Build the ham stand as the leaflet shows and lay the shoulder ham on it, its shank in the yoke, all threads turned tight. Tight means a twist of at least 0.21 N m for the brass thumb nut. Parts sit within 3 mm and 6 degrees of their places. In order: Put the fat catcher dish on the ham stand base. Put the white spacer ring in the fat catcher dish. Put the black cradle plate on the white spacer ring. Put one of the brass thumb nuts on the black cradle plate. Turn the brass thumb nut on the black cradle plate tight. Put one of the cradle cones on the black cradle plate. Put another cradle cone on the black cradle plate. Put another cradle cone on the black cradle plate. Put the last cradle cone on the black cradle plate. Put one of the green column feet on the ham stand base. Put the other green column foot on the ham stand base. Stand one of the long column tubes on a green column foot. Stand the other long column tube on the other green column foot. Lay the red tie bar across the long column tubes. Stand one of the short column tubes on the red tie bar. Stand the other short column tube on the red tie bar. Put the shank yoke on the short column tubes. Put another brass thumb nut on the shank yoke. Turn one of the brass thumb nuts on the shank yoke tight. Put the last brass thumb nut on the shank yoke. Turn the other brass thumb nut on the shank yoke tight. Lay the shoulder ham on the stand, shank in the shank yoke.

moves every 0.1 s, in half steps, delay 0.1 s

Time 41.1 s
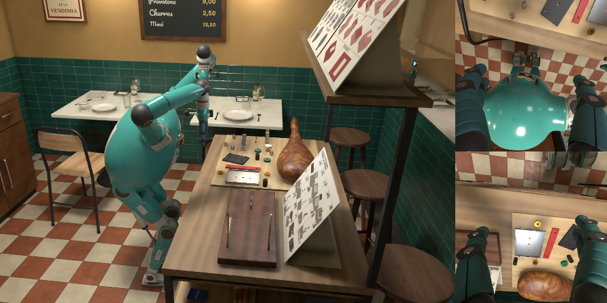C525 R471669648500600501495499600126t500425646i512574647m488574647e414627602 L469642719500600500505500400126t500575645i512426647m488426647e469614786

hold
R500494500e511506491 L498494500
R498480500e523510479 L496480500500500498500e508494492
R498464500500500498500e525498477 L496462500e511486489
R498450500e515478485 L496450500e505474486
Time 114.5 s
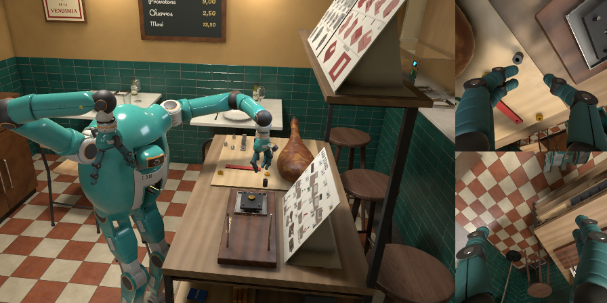C525 R407646518500600500556500583126t500425646i512574647m488574647e333597519 L539694631501600500432500427038t500528646i512473647m488473647e507637698

L531502620500482500500
L531504620500484500500
L533504622502484500500
L533506620502484500500
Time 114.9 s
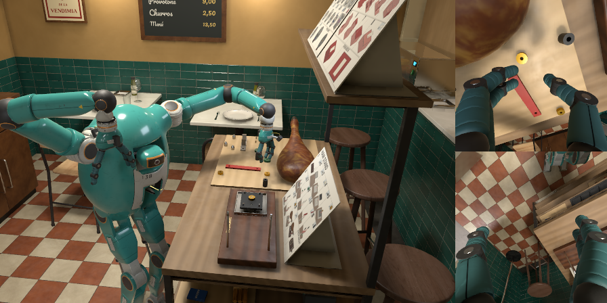C525 R407645518500600500556500583126t500425646i512574647m488574647e333597519 L546695657501600500441500419038t500528646i512473647m488473647e498633714

L531508620500484500500
L533510620500484500500
L533512620500484500500
L531514622500484500500
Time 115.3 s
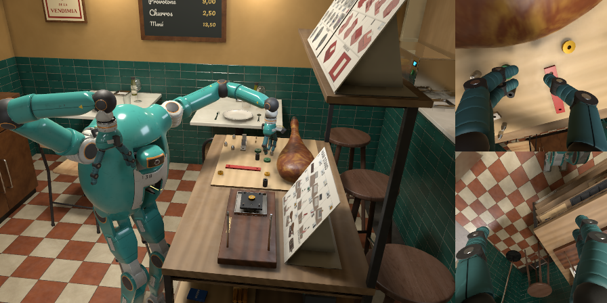C525 R407645518500600500556500583126t500425646i512574647m488574647e333597519 L552697683500600500451500413038t500528646i512473647m488473647e490630723

L530516618502484500500
L530518612502484500500
L525516594500488498500
L518514567500492498500
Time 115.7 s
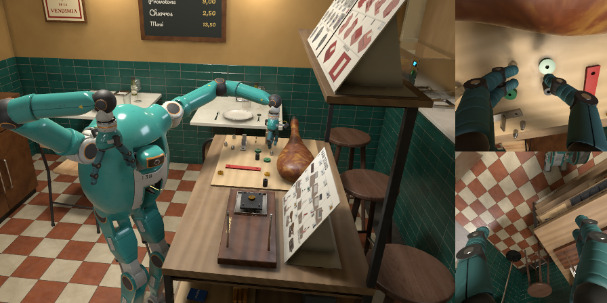C525 R407645518500600500556500583126t500425646i512574647m488574647e333597519 L558700707500600500461500408038t500528646i512473647m488473647e487630726

L510510539502494500500
hold
hold
L500504500t500499500i500501500m500501500
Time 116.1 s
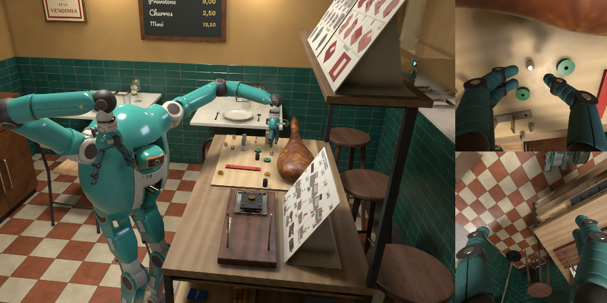C525 R407645518500600500556500583126t500425646i512574647m488574647e333597519 L559701712500600500464500407038t500528646i512473647m488473647e488631726

L498522500t500495500i500505500m500505500
L498544500t500498500i500501500m500502500
L498556500t500492498i500507499m500506499
L498556500t500498500i500502500m500502500
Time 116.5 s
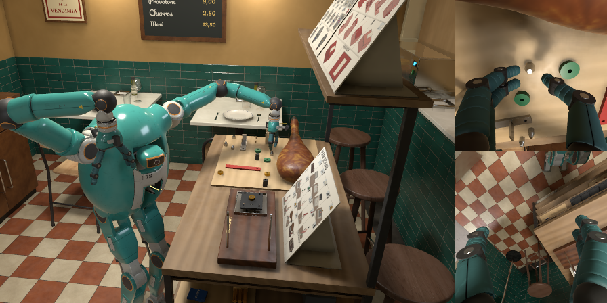C525 R407645518500600500556500583126t500425646i512574647m488574647e333597519 L559709712500600501464501407031t500524645i512476647m488476646e489633725

L498544500t500493498i500506498m500505499e506506494
L500530500t500502501i500499500m500500501
L500514500i500499500
hold
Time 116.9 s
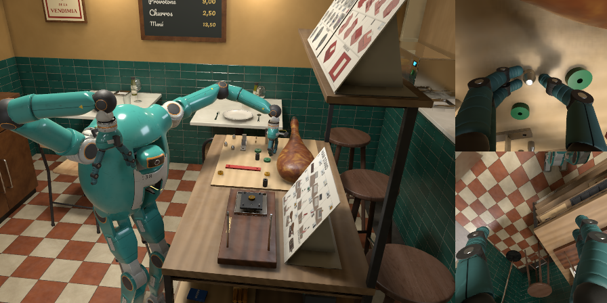C525 R407645518500600500556500583126t500425646i512574647m488574647e333597519 L559716712500600500464500407026t500522645i512479646m488479647e490634724

Lm500499500
hold
Lt500496500i500503500m500504500
Lt500495500i500504500
Lt500495500m500505500
Lt500495500i500504500m500505500
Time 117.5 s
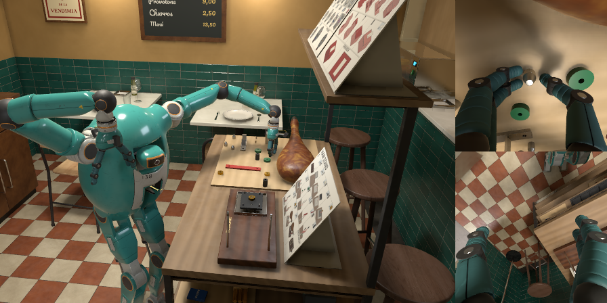C525 R407645518500600500556500583126t500425646i512574647m488574647e333597519 L559716712500600500464500407022t500520646i512481646m488481647e490634724

Lt500495500i500504500m500505500
Lt500495500i500504500m500505500
Lt500495500i500504500m500505500
L502502500t500499500i500499500m500505500
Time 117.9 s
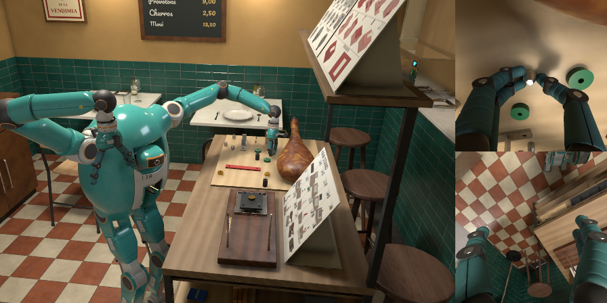C525 R407645518500600500556500583126t500425646i512574647m488574647e333597519 L559716712500600500464500407013t500515646i512484647m488486647e490634724

Lt500497498i500502499m500502499
Lt500492496i500506498m500504498
Lt500487495i500510497m500507497
Lt500490497i500508498m500505498
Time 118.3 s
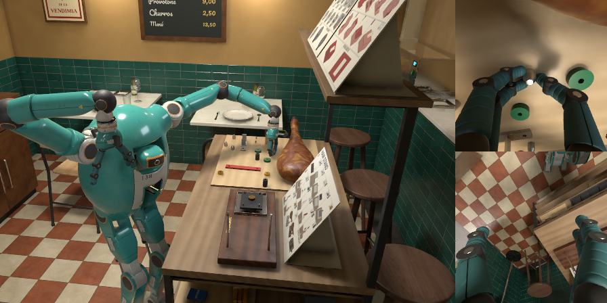C525 R407646518500600500556500583126t500425646i512574647m488574647e333597519 L559716712500600500464500407010t500514645i512485646m488489646e490634724

L500498500t500491497i500508497
L500482500t500491496i500510496m500505498
L500464496t500493497i500509497m500503499
L494452472500498500500
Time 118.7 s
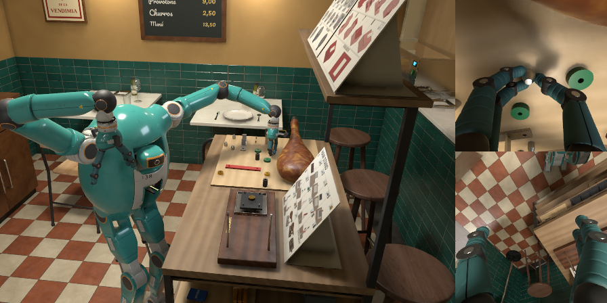C525 R407645518500600500556500583126t500425646i512574647m488574647e333597519 L559714712500600500464500407009t500513645i512484646m488490646e489633725

L485450439500496500500
L477460407500496500500
L472474386500494500500
L471482376500492502500
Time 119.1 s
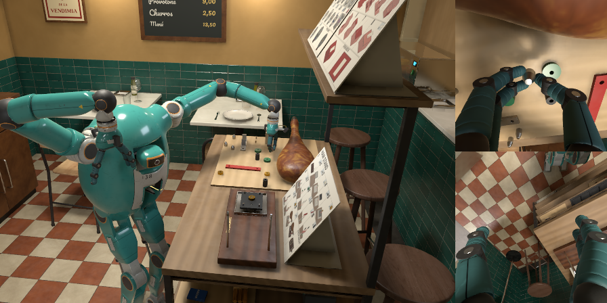C525 R407645518500600500556500583126t500425646i512574647m488574647e333597519 L555705697501600501466501406009t500513645i512484647m488490646e489631724

L471482376500492502500
L471484376500494500500
L469484376500494500500
L469486376498494502500
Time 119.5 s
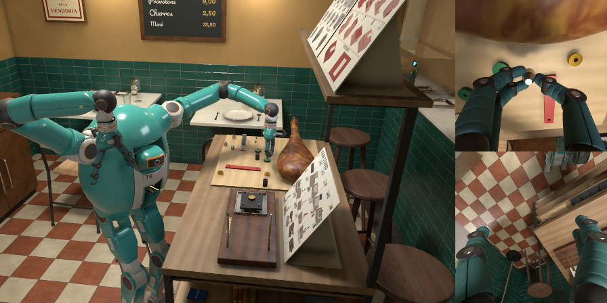C525 R407645518500600500556500583126t500425646i512574647m488574647e333597519 L549701670501600501471501404009t500513645i512484647m488490646e495634717

L471486376498494502500e541514442
L471488374500492502500e542510432
L469490376500492500500
L469492376500494500500
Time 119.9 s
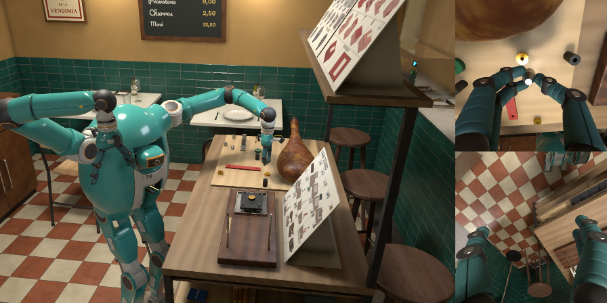C525 R407645518500600500556500583126t500425646i512574647m488574647e333597519 L543698643500600500477500403009t500513645i512484647m488490646e505636703

L469490378500494500500
L469490376500492500500
L471492376500492500500
L471492376500494500500
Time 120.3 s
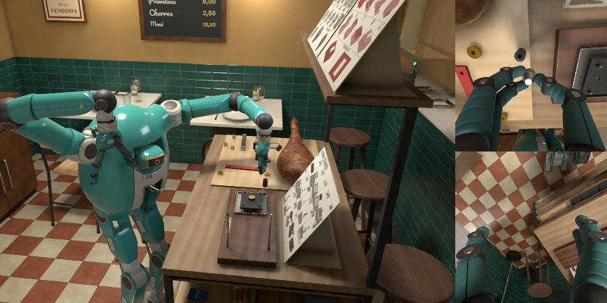C525 R407645518500600500556500583126t500425646i512574647m488574647e333597519 L537696617500600501482501402009t500513645i512484647m488490646e511640682

L469492378500494500500
L469490376500494500500
L469492378498494500500
L470498382498494498500
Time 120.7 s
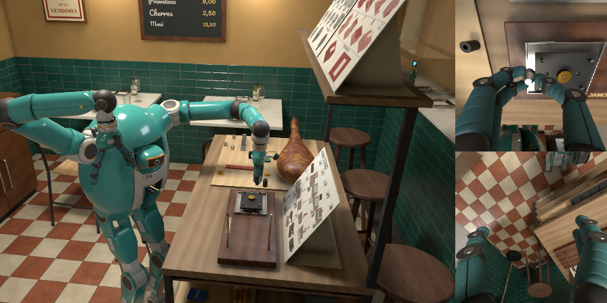C525 R407645518500600500556500583126t500425646i512574647m488574647e333597519 L531695590500600501486501401009t500513645i512484647m488490646e512641657

L474508394500494498500t500492497i500510496
L480518421500494500500
L487526451t500491496i500511495m500504498
L495520478t500492497i500510496m500503499
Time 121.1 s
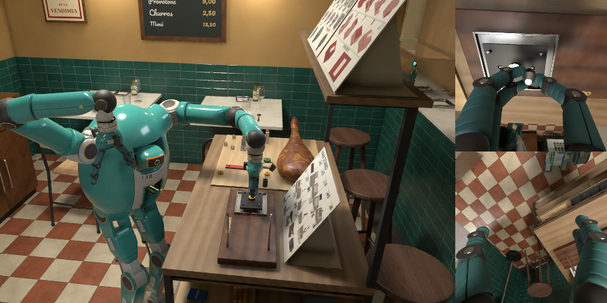C525 R407646518500600500556500583126t500425646i512574647m488574647e333597519 L526697570500600501491501400009t500513645i512484646m488490646e507643640

Lt500493497
L500500500m500502499
Li500509497
L502500500
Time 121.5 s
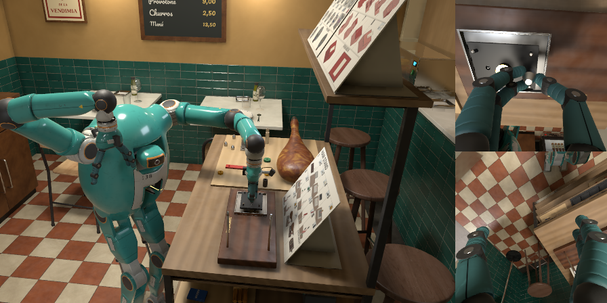C525 R407645518500600500556500583126t500425646i512574647m488574647e333597519 L526699568500600500491500400009t500513645i512485646m488490646e507643639

L514502499500500498500
L528506496502500498500
L532508494
L528508496502500498500
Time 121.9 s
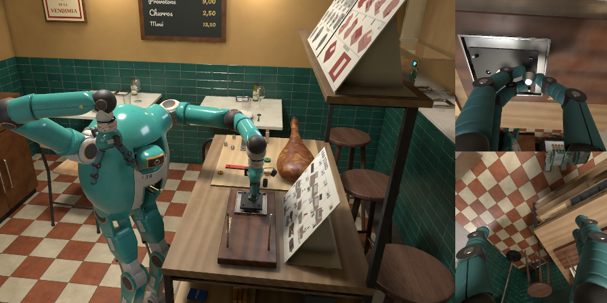C525 R407645518500600500556500583126t500425646i512574647m488574647e333597519 L530700567500600501491501400009t500513645i512484646m488490646e506644636

L516506497
L506508498
L500512500
L500514502
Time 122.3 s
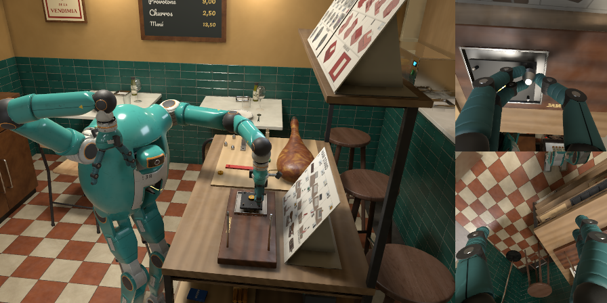C525 R407645518500600500556500583126t500425646i512574647m488574647e333597519 L533702567501600502491502400009t500513645i512484646m488490646e505645635

L500516500
L500518500
hold
hold
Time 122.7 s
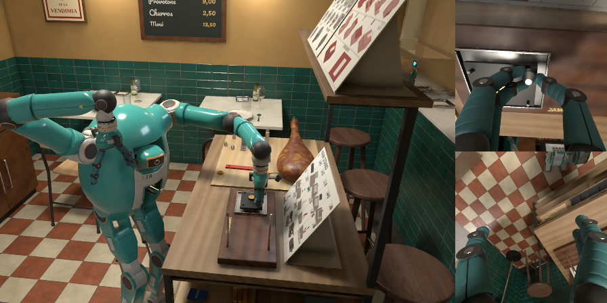C525 R407645518500600500556500583126t500425646i512574647m488574647e333597519 L533705567501600502491502400009t500513645i512484646m488490646e505646635

hold
L500500500
Lt500495498i500508497m500502499
Lt500498499i500503499m500501500
Lt500501500i500499500m500499500
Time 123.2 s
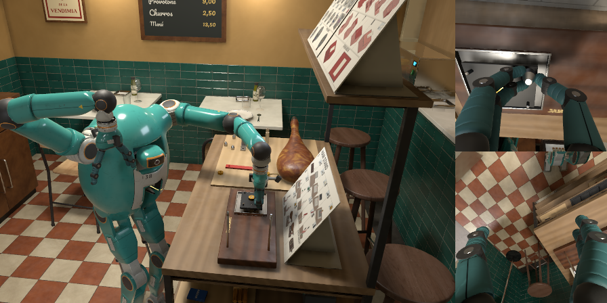C525 R407645518500600500556500583126t500425646i512574647m488574647e333597519 L533705567501600502491502400009t500513645i512484646m488490646e505646635

Lt500502500i500498500m500498500
Lt500503500i500497500m500496500
Lt500504500i500496500m500495500
Lt500508500i500492500m500490500
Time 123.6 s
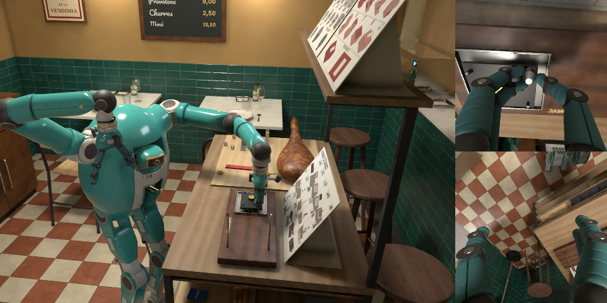C525 R407645518500600500556500583126t500425646i512574647m488574647e333597519 L533705567501600502491502400015t500516645i512482646m488487646e505646635

Li500495500m500491501
Lt500505500i500498500
hold
L500496500
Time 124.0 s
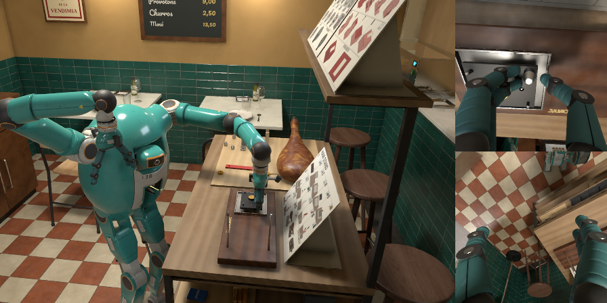C525 R407645518500600500556500583126t500425646i512574647m488574647e333597519 L533705567501600502491502400029t500523645i512476646m488478647e505646635

L500478500
L500454502
L501436520
L502432544502502502500
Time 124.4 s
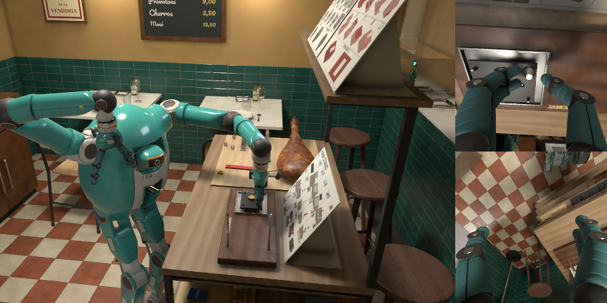C525 R407645518500600500556500583126t500425646i512574647m488574647e333597519 L532699568501600502491502400030t500524645i512477646m488478647e506642637

L506454576500506502500
L506484603500508500500
L508504617500506500500e525492620
L508508617500506502500
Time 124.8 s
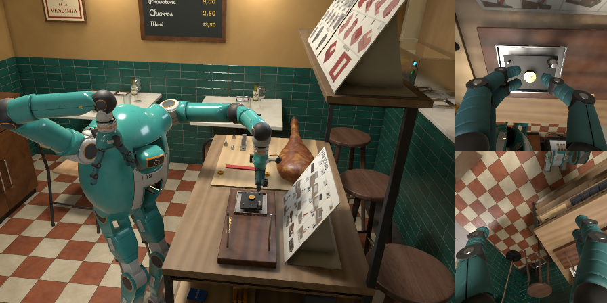C525 R407646518500600501556500583126t500425646i512574647m488574647e333597519 L533691585502600502487502401030t500524645i512477646m488478647e511638658

L506510616500508502500
L506512614500508502500
L508512617500508502500
L508514615500508502500
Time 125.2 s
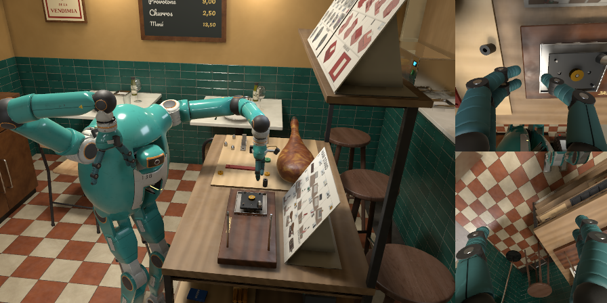C525 R407646518500600501556500583126t500425646i512574647m488574647e333597519 L534693610501600501481501402030t500524645i512477646m488478647e511638683

L506518610500506502500
L505520596500506500500
L504518574
L503514550502504502500
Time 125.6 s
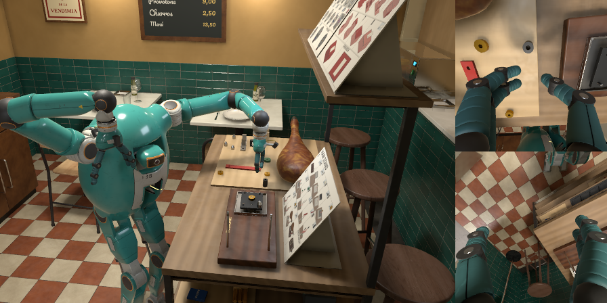C525 R407645518500600500556500583126t500425646i512574647m488574647e333597519 L535697633501600501476501403030t500524645i512477646m488478647e505637701

L503508526502502502500
hold
hold
hold
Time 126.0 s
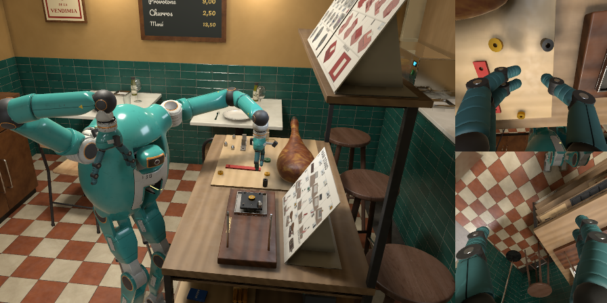C525 R407645518500600500556500583126t500425646i512574647m488574647e333597519 L535698638500600501475502403030t500524645i512477646m488478647e504636704

B501498505
B503493517
B505485535
B508479550
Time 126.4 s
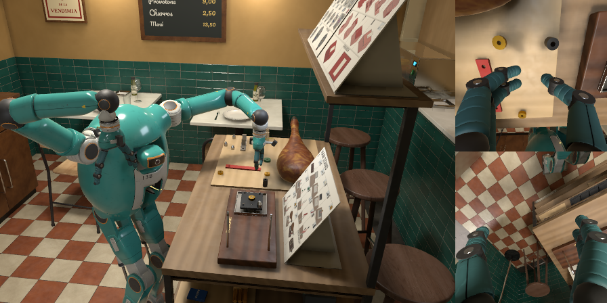C525 R412645517500600500552500586126t500425646i512574647m488574647e338597514 L534698642500600501480501402030t500524645i512477646m488478647e499636706

L498498496 B510474560
B511473563
B510475559
B508480549
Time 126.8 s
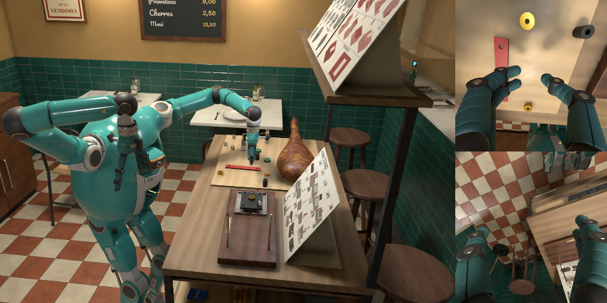C525 R429646510500600500535500594126t500425646i512574647m488574647e357597494 L526698656500600502498502400030t500524645i512477646m488478647e481636713

B505487533
B503494515
hold
hold
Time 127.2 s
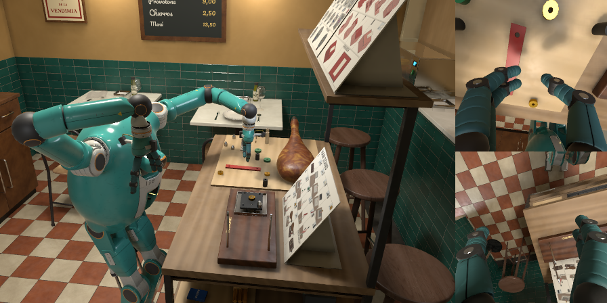C525 R435645509500600500530500596126t500425646i512574647m488574647e364597489 L524698660500600502505502400030t500524645i512477646m488478647e475636714

hold
hold
hold
hold
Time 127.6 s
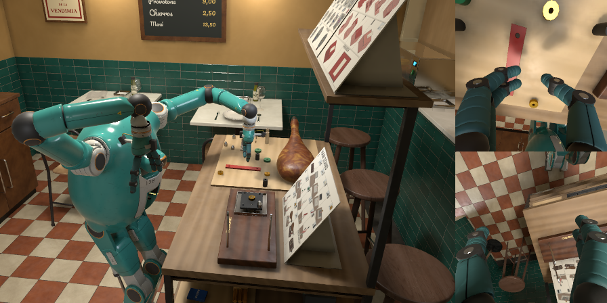C525 R435645509500600500530500595126t500425646i512574647m488574647e364597489 L524698660500600502504502400030t500524645i512477646m488478647e475636715

hold
L495496522500502500500
L487490547
L482488575498504500500
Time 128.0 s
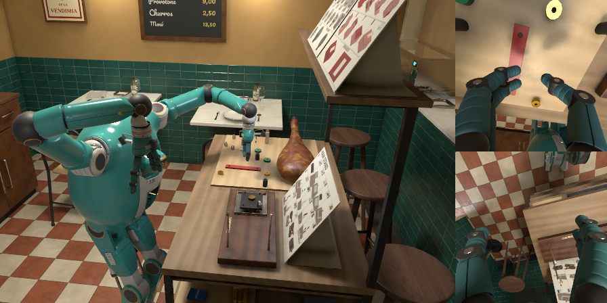C525 R435646509500600500530500595126t500425646i512574647m488574647e364597489 L522697665500600502504502400030t500524645i512477646m488478647e472635718

L477490595498506500500
L474494609500506500500
L472496613500508500500
L472500615500508500500
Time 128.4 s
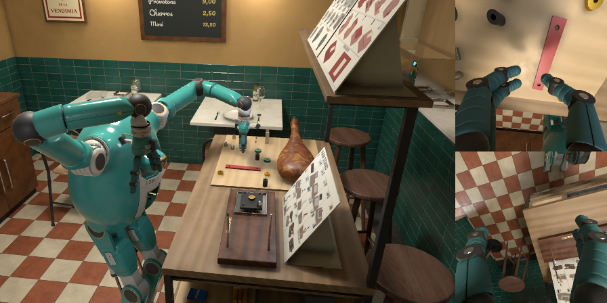C525 R435645509500600500530500595126t500425646i512574647m488574647e364597489 L517696687500600501498501400030t500524645i512477646m488478647e456629728

L472506615500508500500
L472512615500506500500
L472514613500506500500
L474516607500506500500
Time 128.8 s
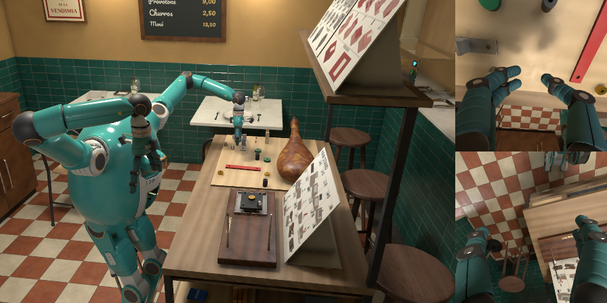C525 R435645509500600500530500595126t500425646i512574647m488574647e364597489 L510697711500600501493501400030t500524645i512477646m488478647e442622733

L475520597500506500500
L480518575500506500500
L487514551500504500500
L495508526
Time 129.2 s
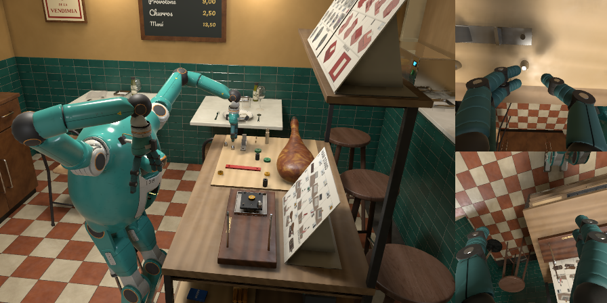C525 R435645509500600500530500595126t500425646i512574647m488574647e364597489 L506701728500600500489500401030t500524645i512477646m488478647e436619734

hold
L500500500
hold
L500504500t500499500m500501500
L500522498i500501500
L500544498
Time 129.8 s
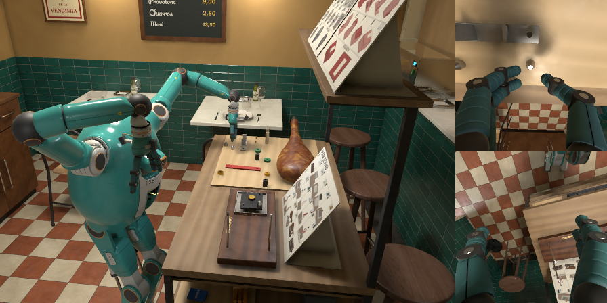C525 R435645509500600500530500595126t500425646i512574647m488574647e364597489 L506702729500600500489500401029t500524645i512477646m488478647e436619734

L500556498
L500556500
L500544500
L498530500
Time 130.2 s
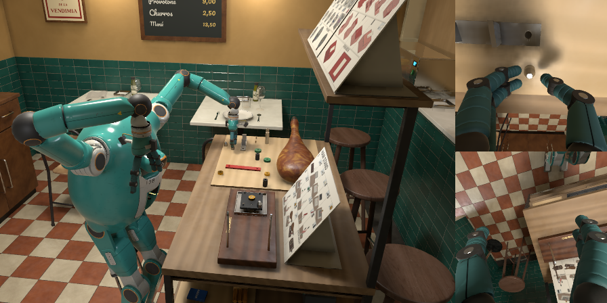C525 R435645509500600500530500595126t500425646i512574647m488574647e364597489 L506713729500600500489500401028t500523645i512478646m488478647e440622734

L500514500
L500504500
Lm500499500
hold
Lt500496500i500504500m500504500
Lt500495500
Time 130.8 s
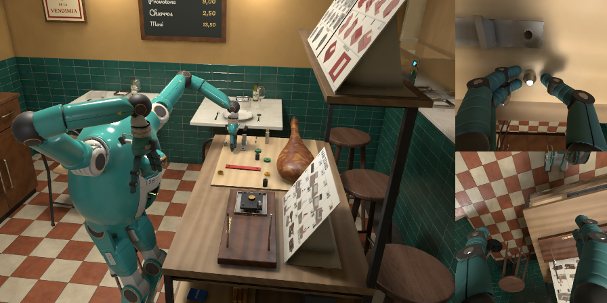C525 R435645509500600500530500595126t500425646i512574647m488574647e364597489 L505716729500600500489500401028t500523645i512478646m488479646e440623734

Lt500495500i500505500m500504500
Lt500495500i500505500m500505500
Lt500495500i500504500m500505500
Lt500495500i500505500
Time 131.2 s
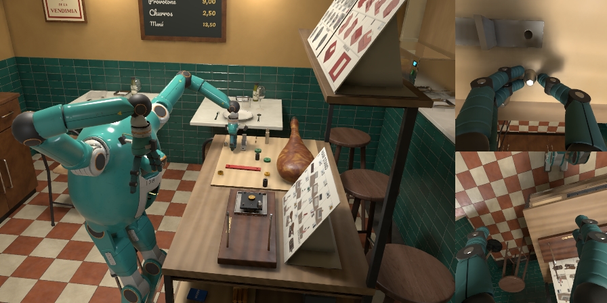C525 R435645509500600500530500595126t500425646i512574647m488574647e364597489 L505716729500600500489500401016t500517645i512483646m488483646e440623734

Lt500495500i500505500m500505500
Lt500501500i500499500m500505500
Lt500499500i500501500m500501500
Lt500494497i500505498m500503498
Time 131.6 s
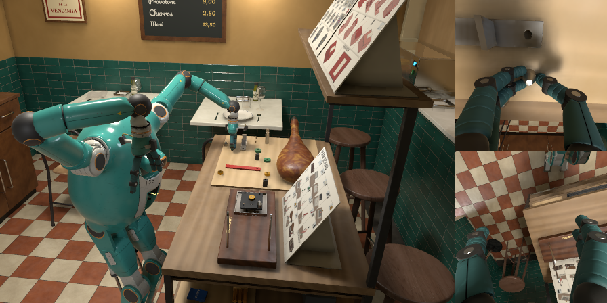C525 R435645509500600500530500595126t500425646i512574647m488574647e364597489 L505716729500600500489500401012t500515646i512485647m488487647e440623734

Lt500488495i500509497m500505497
Lt500487495i500509497m500507497
L500498500i500509497
L500484500i500510497
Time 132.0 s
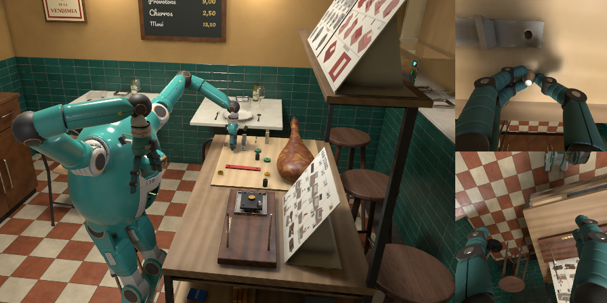C525 R435645509500600500530500595126t500425646i512574647m488574647e364597489 L505716729500600500489500401009t500512645i512486647m488488646e440623734

L500466494i500510496m500508497
L502456470i500511496
L501456440
L503464410t500489495
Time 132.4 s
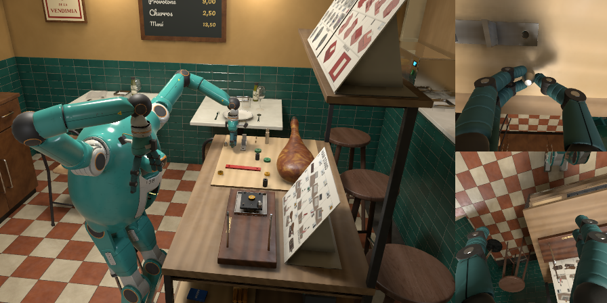C525 R435645509500600500530500595126t500425646i512574647m488574647e364597489 L506709724500600500489500401008t500512645i512486647m488488646e438621733

L502474388
L503480376m500509497
L503482374
L503482374
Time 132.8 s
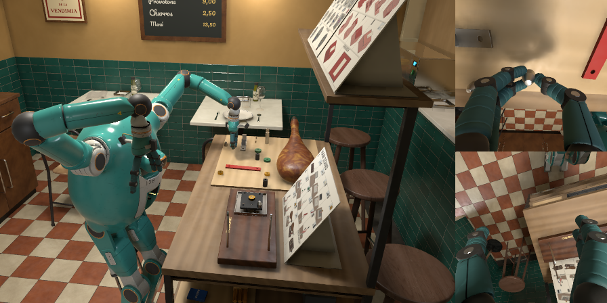C525 R435645509500600500530500595126t500425646i512574647m488574647e364597489 L506703700501600501489501401008t500512645i512486647m488488646e445624732

L501484376e563526477
L501486376e572528470
L503486372e580530458
L499492376500498502500
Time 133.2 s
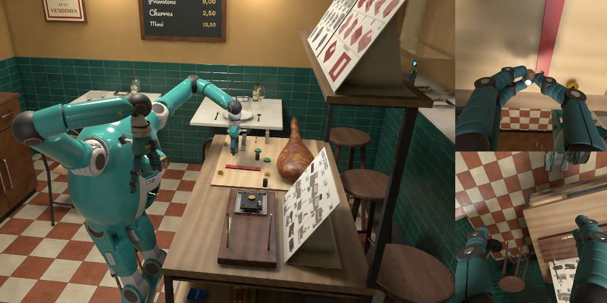C525 R435645509500600500530500595126t500425646i512574647m488574647e364597489 L507700674501600500489500401008t500512645i512486647m488488646e460631726

L501488376
L501490376
L503492374
L503494374
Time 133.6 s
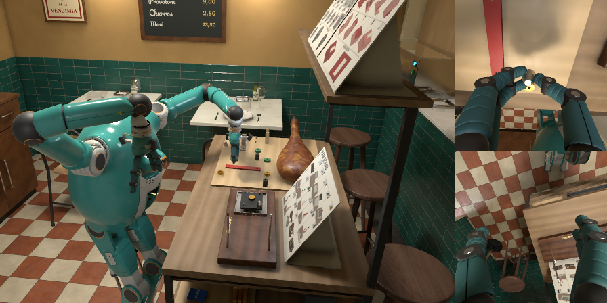C525 R435645509500600500530500595126t500425646i512574647m488574647e364597489 L508698647500600501490501400008t500512645i512486647m488488646e478637711

L501494374e568514400
L501496376
L501496376
L501498376
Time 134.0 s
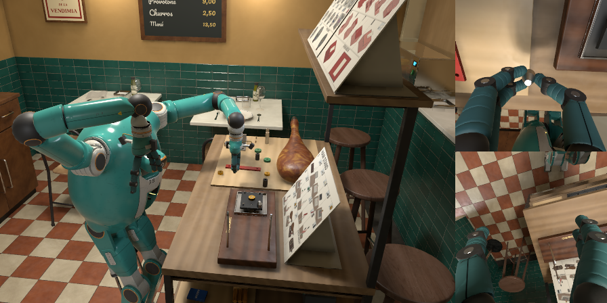C525 R435646509500600500530500595126t500425646i512574647m488574647e364597489 L508697620500600500490500400008t500512645i512486647m488488646e491640688

L501500376
L501500374
L501498376
L500502382
